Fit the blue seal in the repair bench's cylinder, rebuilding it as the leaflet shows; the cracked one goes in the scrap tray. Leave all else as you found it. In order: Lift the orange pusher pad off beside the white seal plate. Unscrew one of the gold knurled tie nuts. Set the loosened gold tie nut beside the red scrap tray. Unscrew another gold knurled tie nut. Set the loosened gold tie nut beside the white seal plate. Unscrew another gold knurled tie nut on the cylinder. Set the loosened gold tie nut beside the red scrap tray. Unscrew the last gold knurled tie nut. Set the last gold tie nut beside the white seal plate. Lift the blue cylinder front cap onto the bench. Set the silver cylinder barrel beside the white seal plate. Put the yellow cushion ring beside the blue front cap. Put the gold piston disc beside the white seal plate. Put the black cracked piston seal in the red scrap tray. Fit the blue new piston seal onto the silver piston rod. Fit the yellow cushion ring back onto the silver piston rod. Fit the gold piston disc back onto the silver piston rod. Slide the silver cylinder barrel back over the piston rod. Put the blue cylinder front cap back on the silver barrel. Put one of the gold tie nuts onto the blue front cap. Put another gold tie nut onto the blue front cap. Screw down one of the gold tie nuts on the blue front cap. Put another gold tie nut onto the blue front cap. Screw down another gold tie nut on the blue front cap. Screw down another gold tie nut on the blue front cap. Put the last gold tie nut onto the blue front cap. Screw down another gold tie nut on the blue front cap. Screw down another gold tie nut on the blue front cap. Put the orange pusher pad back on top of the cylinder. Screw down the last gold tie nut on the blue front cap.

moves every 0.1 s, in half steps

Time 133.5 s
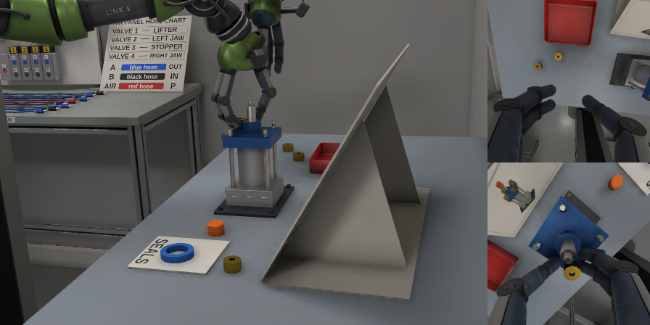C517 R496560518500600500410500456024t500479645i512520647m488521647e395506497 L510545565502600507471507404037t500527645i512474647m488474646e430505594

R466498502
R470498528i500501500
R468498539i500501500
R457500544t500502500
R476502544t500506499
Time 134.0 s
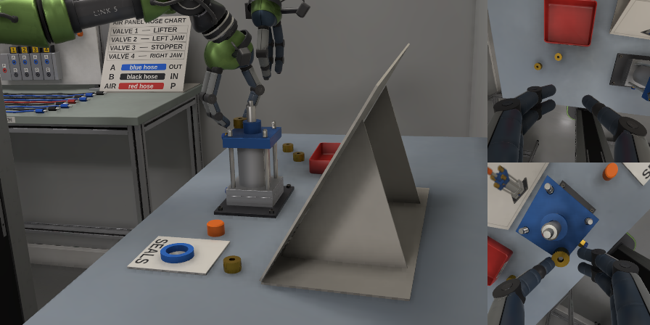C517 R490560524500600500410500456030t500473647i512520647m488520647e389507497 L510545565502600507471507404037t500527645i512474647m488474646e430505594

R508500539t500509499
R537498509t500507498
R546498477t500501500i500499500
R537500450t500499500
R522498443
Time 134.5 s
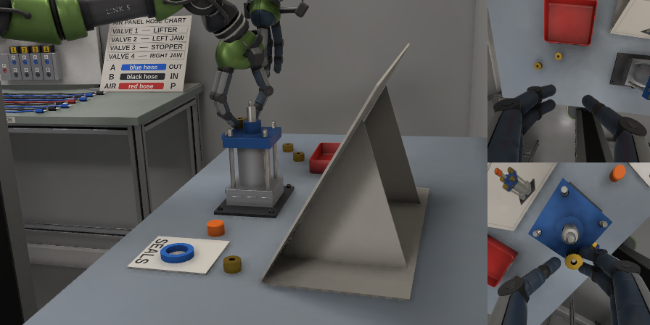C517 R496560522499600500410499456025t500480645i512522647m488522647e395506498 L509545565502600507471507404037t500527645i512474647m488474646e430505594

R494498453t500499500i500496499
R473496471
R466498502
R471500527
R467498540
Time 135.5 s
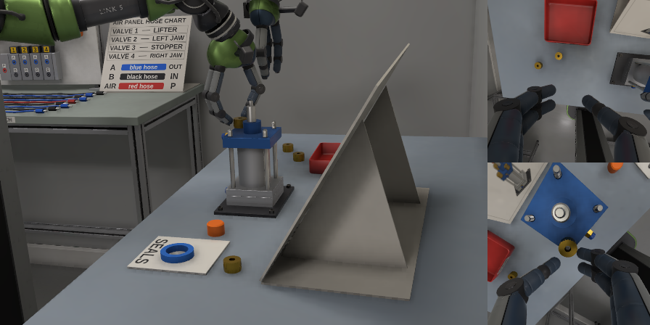C517 R493560527500600500410500456022t500480645i512520647m488520647e392507498 L509545565502600507471507404037t500527645i512474647m488474646e430505594

R537500450t500499500
R524498444i500498499
R494496453t500499500i500496499
R473496471i500499500
R466498502
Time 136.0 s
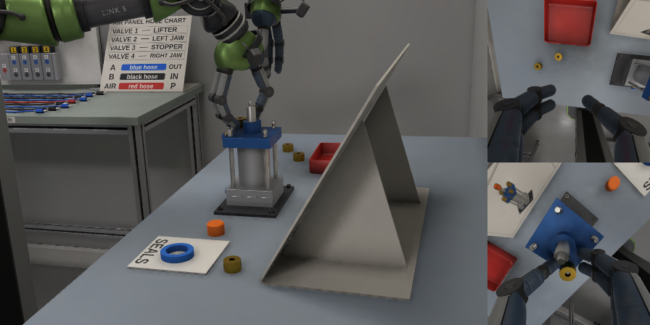C517 R494560518500600500410500456024t500479645i512520647m488520647e393506497 L510545565502600507471507404037t500527645i512474647m488474646e430505594

R471500527
R466498538
R459500542t500502500
R476502544t500506499
R510500540t500509498
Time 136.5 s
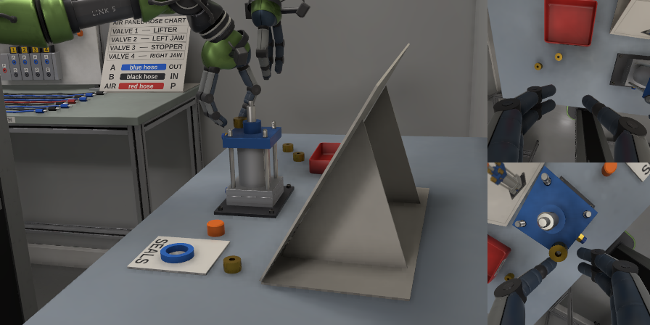C517 R489560524500600500410500456028t500474646i512520647m488520647e389507497 L510545565502600507471507404037t500527645i512474647m488474646e430505594

R536498511t500508498
R544498480t500502500
R523500467t500499500
R505498474
R493498486
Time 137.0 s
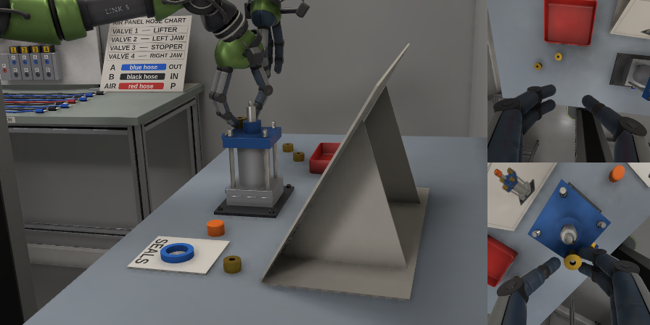C517 R495560523500600500410500456024t500480645i512521647m488520647e394506498 L510545565502600507471507404037t500527645i512474647m488474646e430505594

Ri500497499
Ri500499499
hold
hold
hold
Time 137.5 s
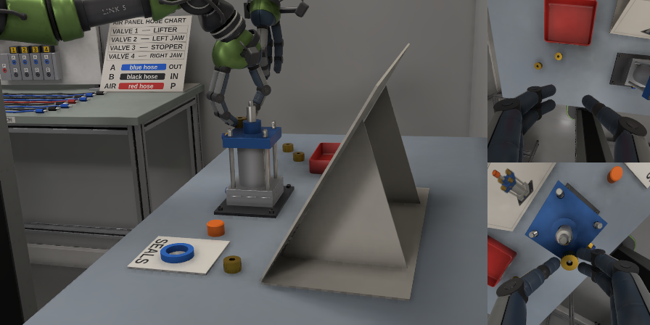C517 R494559522500600500410500456023t500479645i512520646m488520647e393506497 L509545565502600507471507404037t500527645i512474647m488474646e430505594

hold
hold
R497500501
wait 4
R501498498
R511498483
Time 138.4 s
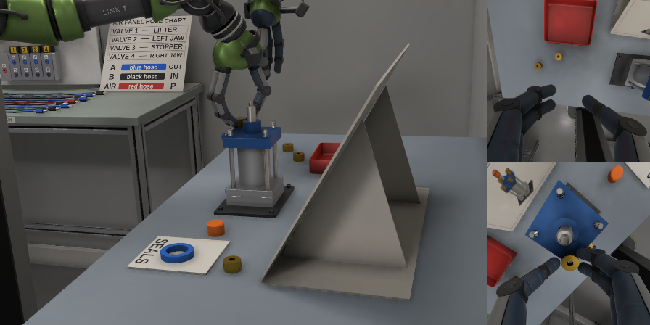C517 R494560523500600500410500456023t500479645i512520646m488520647e394506497 L509545565502600507471507404037t500527645i512474647m488474646e430505594

R518498469
R500498467
R477498476i500500501
R469498504m500499500
R471498527
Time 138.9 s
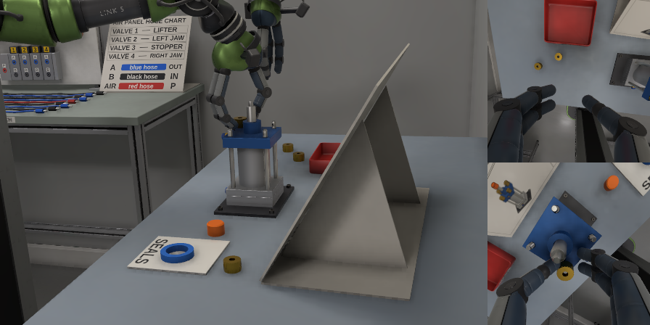C517 R493560518500600500410500456023t500479645i512520647m488520647e392507496 L510545565502600507471507404037t500527645i512474647m488474646e430505594

R468498539
R457500541t500502500
R477502543
R511500538t500508499
R538498510t500507499
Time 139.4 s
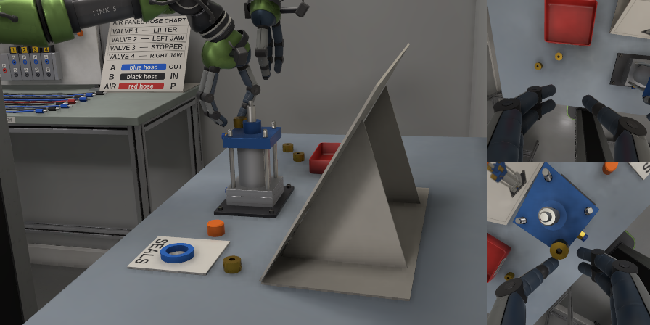C517 R489560525500600500410500456026t500477646i512520647m488520647e390507498 L509545565502600507471507404037t500527645i512474647m488474646e430505594

R547498478t500502500
R536500452t500499500
R522498443i500497499
R494498453i500495498
R472496470i500498499m500496499
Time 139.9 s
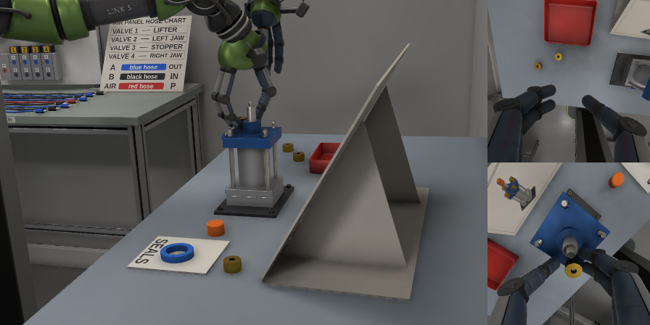C517 R496560519500600500410500456025t500479646i512520647m488523647e395506497 L510545565502600507471507404037t500527645i512474647m488474646e430505594

R466498502m500496499
R471498527m500499499
R468498539
R459500542
R477502543t500506498
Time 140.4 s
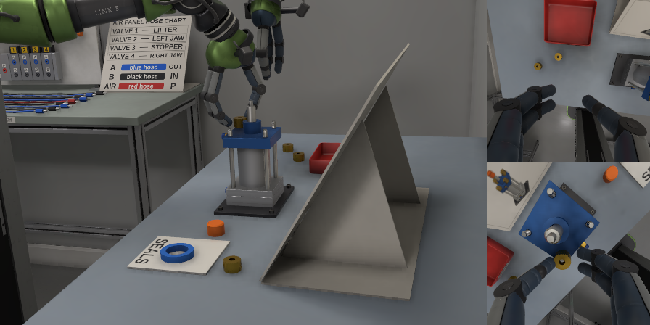C517 R491559523500600500410500457030t500473647i512520646m488520646e390507497 L510545565502600507471507404037t500527645i512474647m488474646e430505594

R511502538t500508498
R537498512t500507498
R545498479t500501500
R536500452
R523498441t500498501m500500501
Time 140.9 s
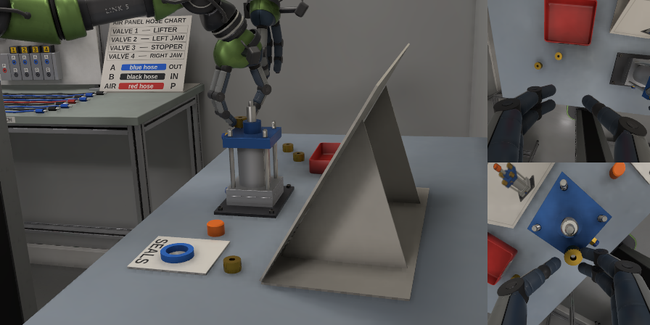C517 R495560524499600500410499456024t500480645i512524647m488520646e395506498 L509545565502600507471507404037t500527645i512474647m488474646e430505594

R497498453
R473496471
R466498502m500496499
R469498525m500499499
R466498538
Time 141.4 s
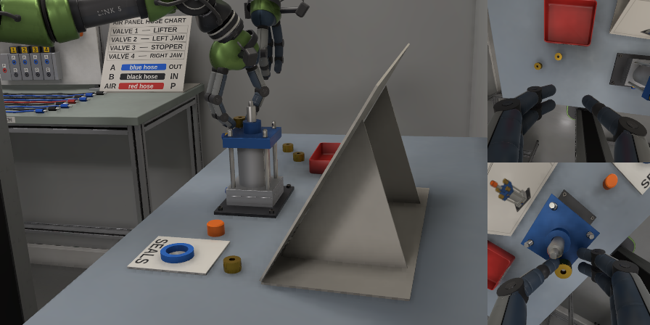C517 R493559518500600500410500456024t500478646i512520646m488520647e392507497 L509545565502600507471507404037t500527645i512474647m488474646e430505594

R459500542t500502499
R477502543t500506498
R511502538t500508498
R537498512t500507498
R546498480t500501500
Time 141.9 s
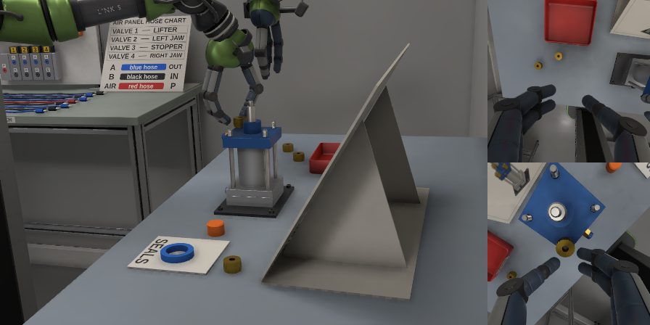C517 R492559527500600500410500456023t500480645i512520646m488520646e392507498 L509545565502600507471507404037t500527645i512474647m488474646e430505594

R536500452
R523498441t500498501
R495496452i500495499
R473496471m500496500
R466498502
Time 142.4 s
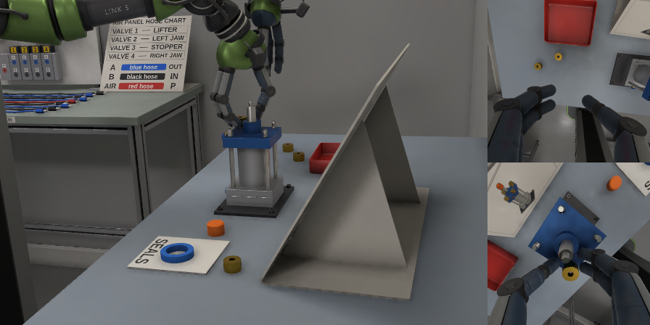C517 R495559518500600500410500456024t500479646i512520646m488521647e394506497 L510545565502600507471507404037t500527645i512474647m488474646e430505594

R469500525i500501500
R466498538
R459500542
R477502543t500505498
R511502538t500508498
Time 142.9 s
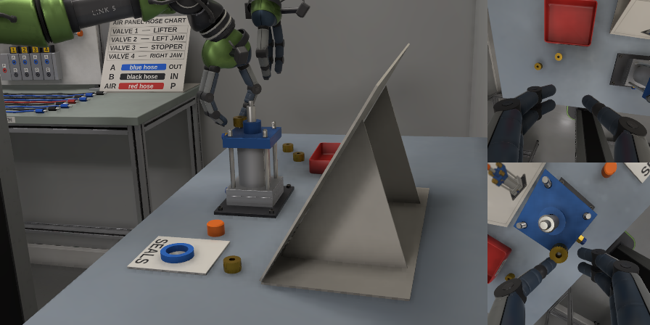C517 R489559525500600500410500456027t500476646i512521647m488520647e389507497 L510545565502600507471507404037t500527645i512474647m488474646e430505594

R538498510t500505499i500499500
R547498478t500501500
R537500450
R522498443
R494498453t500499500
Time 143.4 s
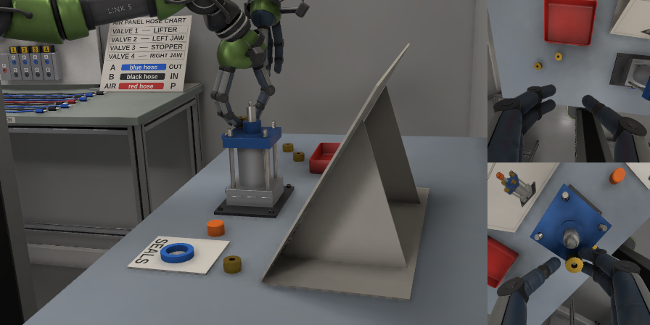C517 R496559521499600500410499456025t500480645i512521647m488524648e396506497 L509545565502600507471507404037t500527645i512474647m488474646e430505594

R472498473m500496499
R465498503m500497499
R471498527m500499499
R466498538
R458502540t500502500
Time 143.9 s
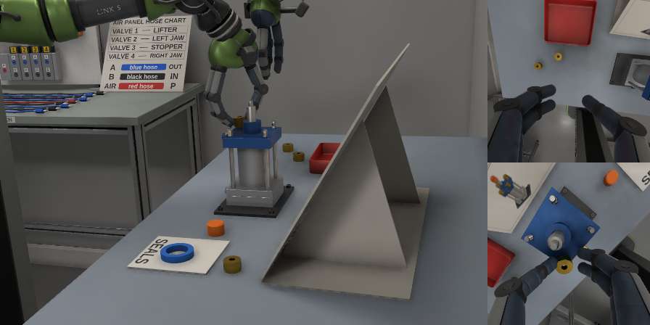C517 R492559521500600500410500456027t500475646i512520647m488520646e391507497 L509545565502600507471507404037t500527645i512474647m488474646e430505594

R478502541
R512502536t500507499
R540498512
R544498480t500501500
R523500467
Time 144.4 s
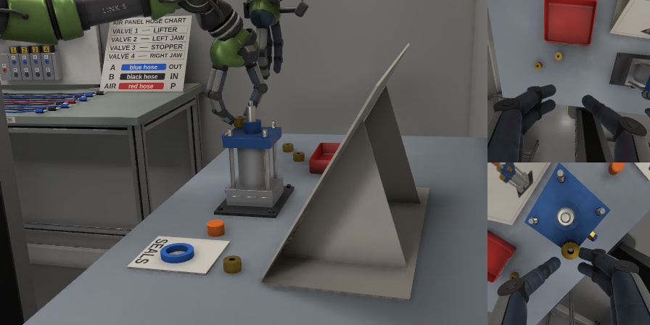C517 R494559526500600500410500456024t500480645i512523647m488520646e394506498 L509545565502600507471507404037t500527645i512474647m488474646e430505594

R502498475t500499500
R491498487
Ri500497499
Ri500499500
hold
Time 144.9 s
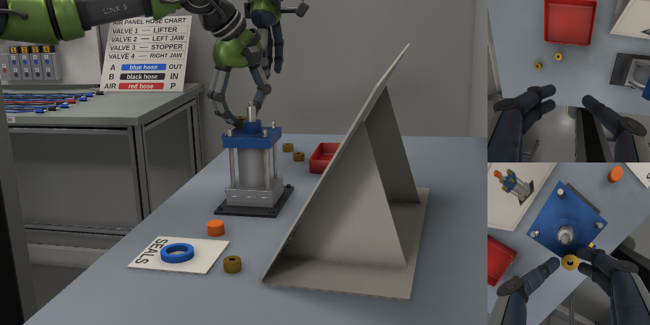C517 R494559523500600500410500456024t500479646i512520646m488520646e394506497 L509545565502600507471507404037t500527645i512474647m488474646e430505594

hold
R498500499
R504500491
R516500475
R510498466
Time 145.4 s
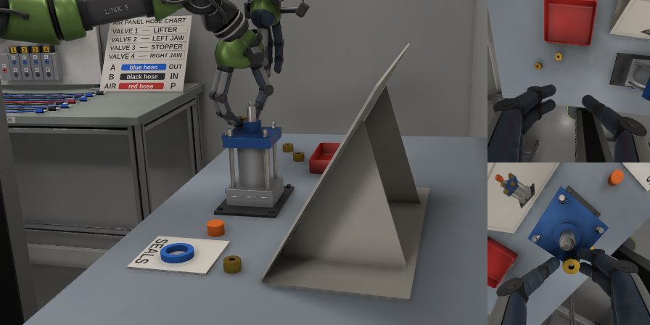C517 R496559521500600500410500456024t500479646i512520647m488521647e394506497 L509545565502600507471507404037t500527645i512474647m488474646e430505594

R489498469
R472498489
R470500517
R470498535
R460500541
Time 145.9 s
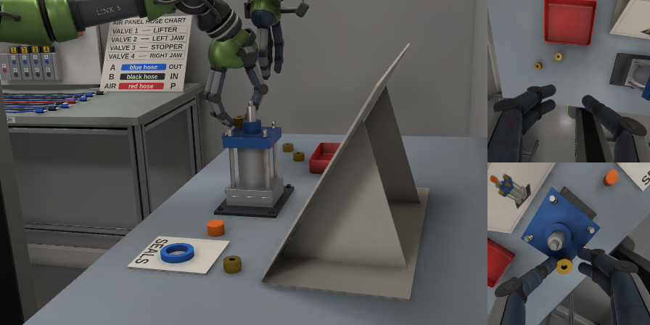C517 R492559521500600500410500456028t500475646i512520647m488520646e391507497 L509545565502600507471507404037t500527645i512474647m488474646e430505594

R467502540
R496502540t500507499
R530500524t500507498
R547498494t500502499
R543500463
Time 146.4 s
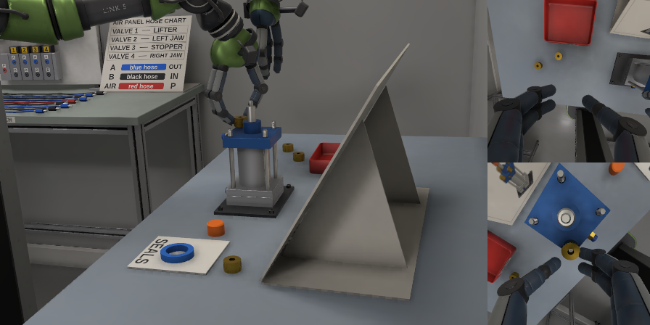C517 R493559527500600500410500456023t500481645i512521647m488520646e393506498 L509545565502600507471507404037t500527645i512474647m488474646e430505594

R530498446t500498501
R507498448
R480496461m500497500
R466498486
R469500515
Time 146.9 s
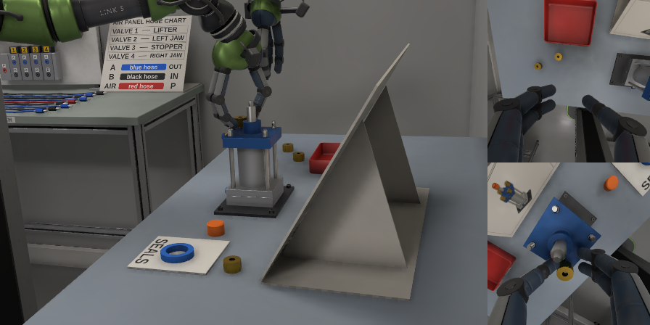C517 R493559518500600500410500456024t500478646i512520647m488520647e393507496 L509545565502600507471507404037t500527645i512474647m488474646e430505594

R471498534
R460500541
R466502542t500504499
R495502542t500507498
R530500524t500507498
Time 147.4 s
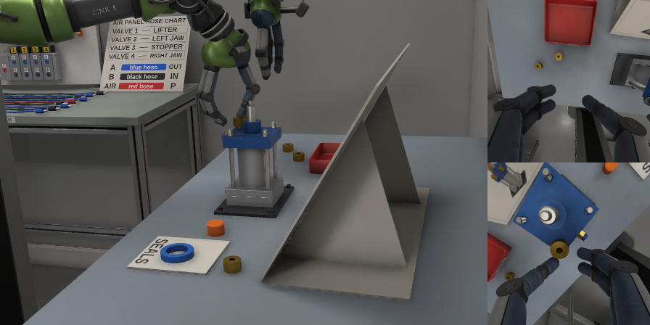C517 R490559527500600500410500456024t500479645i512520647m488520647e389507497 L509545565502600507471507404037t500527645i512474647m488474646e430505594

R547498494t500502500
R539500473499500502500t500499500
R517502473497500505500
R501504484496500507500t500499500
R491504492496500509500i500495499
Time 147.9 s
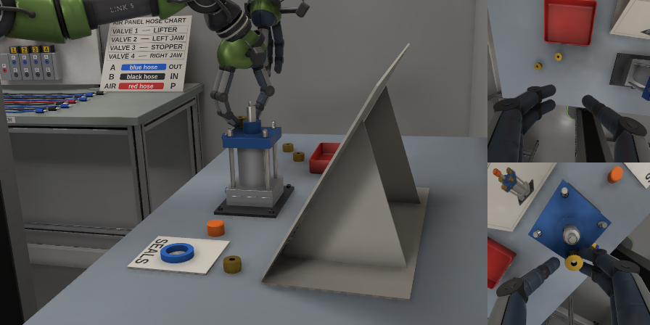C517 R495560523497600498410496456025t500479645i512522647m488520647e396506498 L510545565502600507471507404037t500527645i512474647m488474646e430505594

R491502496497500508500i500496499
Ri500498499
R496500500499500502500i500500499
Ri500501500
Rt500504500i500496500m500494499
Ri500496501m500494500
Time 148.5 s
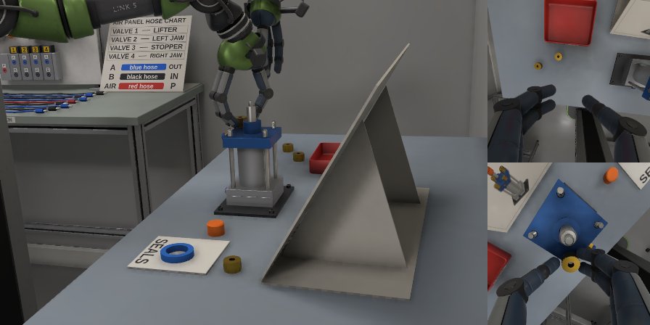C517 R495560523494600497410493456022t500480645i512519646m488519647e397505499 L509545565502600507471507404037t500527645i512474647m488474646e430505594

Rt500505500i500496500
Rt500503499i500498499m500498499
Rt500514493i500489495m500489495
Rt500524487i500481491m500481491
Rt500524487i500481491m500480491
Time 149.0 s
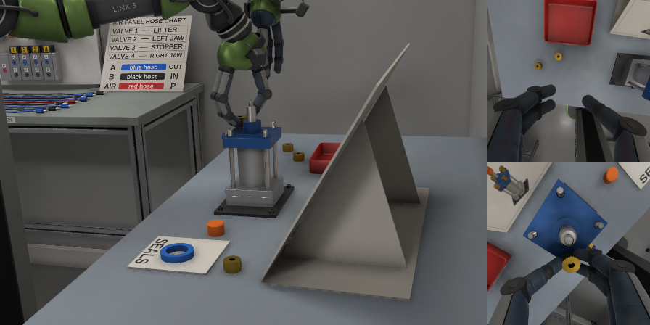C517 R495560523494600497410493457012t500486643i512515646m488515646e397505499 L509545565502600507471507404037t500527645i512474647m488474646e430505594

Rt500526485i500477489m500476488
Rt500527484i500475488m500474487
Rt500527484
R496498500500478500500
R496498500500436500500
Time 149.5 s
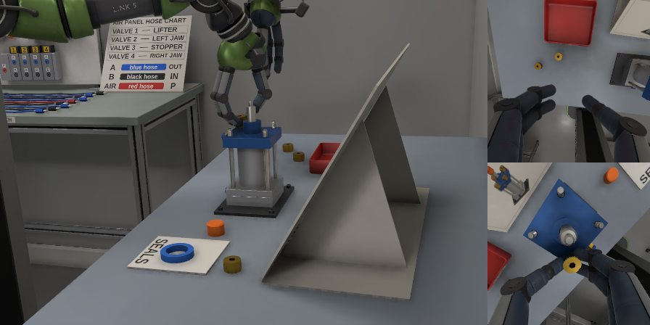C517 R494560523494600497411493454011t500487642i512515645m488515646e397505498 L509545565502600507471507404037t500527645i512474647m488474646e430505594

R497494501500422500500
R497486501500440500500
R497474501
R496464500
R494446494500496500500
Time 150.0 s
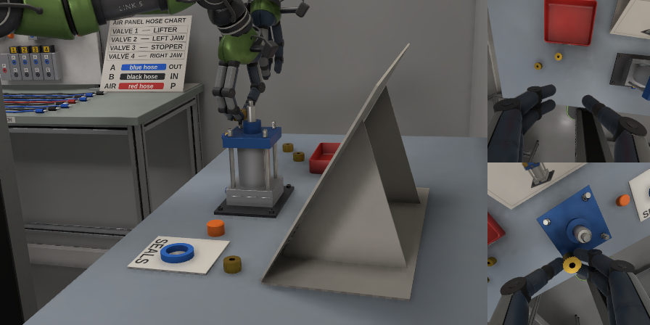C517 R494558523495600495433493426011t500487643i512515645m488515646e400505498 L509545565502600507471507404037t500527645i512474647m488474646e430505594

R491424487500496500500
R481434464500494500500
R464476430500490500500
R451524399500488500500 L495498485
R446550384500488500500 L490494460
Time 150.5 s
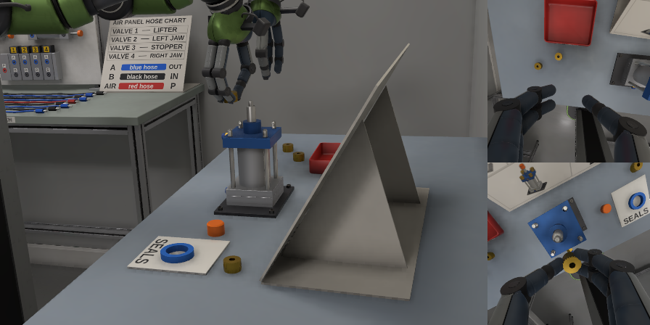C517 R490549513496600494437493422011t500487643i512515645m488515646e395506495 L509545565502600507471507404037t500527645i512474647m488474646e430505594

R452560379500488500500 L483492430
R465564377499486502500m500473486 L479490403
R487568375499486502500 L475490387
R511566376500486500500 L475490377
R533566379500486500500 L474490374
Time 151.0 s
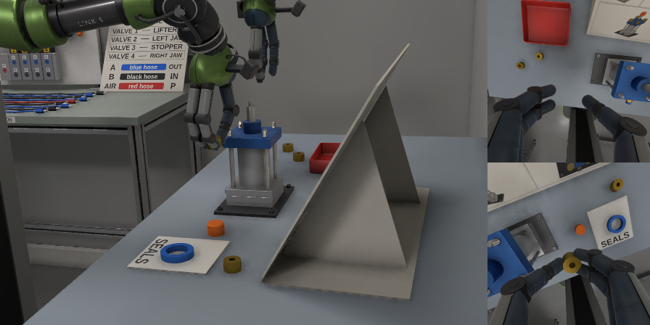C517 R484563487496600494445493417011t500487643i512515645m488515646e391507490 L505543545502600508471508405037t500528645i512474647m488474646e431505589

R549562384500486500500 L472490373
R555568393498488499500 L471488375
R553578403498488499500 L472488377
R539586425498490499500 L475498391
R525584454498492499500 L480514416
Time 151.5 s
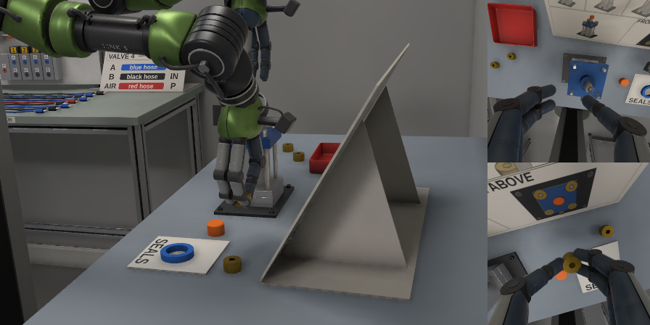C517 R495579465496600495453493412011t500487643i512515645m488515646e409501480 L500542519502600508471508405037t500528645i512474647m488474646e434502579

R509566479 L486522448
R500538496t500526485i500475487
hold
hold
hold
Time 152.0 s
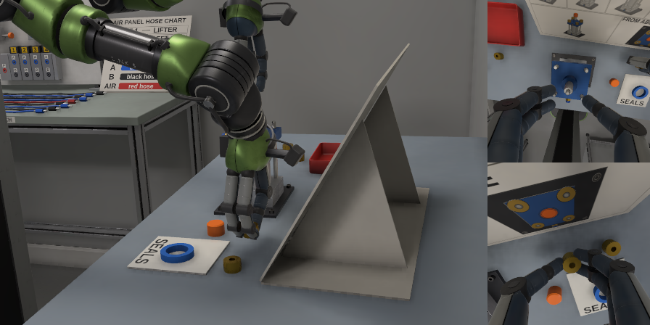C517 R496588462497600494455493411011t500487643i512515645m488514646e415498478 L499544512502600507471508404037t500528645i512474647m488474646e434501577

R499498502
hold
hold
L499500502
L501500503
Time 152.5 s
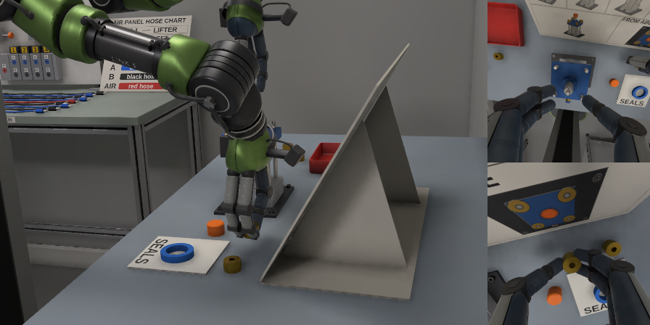C517 R496588462497600494455493411011t500487643i512515645m488514646e415498478 L499545512502600507471507404037t500528645i512474647m488474646e434501577

hold
hold
hold
R501508503496498502500 L496516502
R501516503493498507500 L495536504498500499500
R501522506492498509500 L495556504
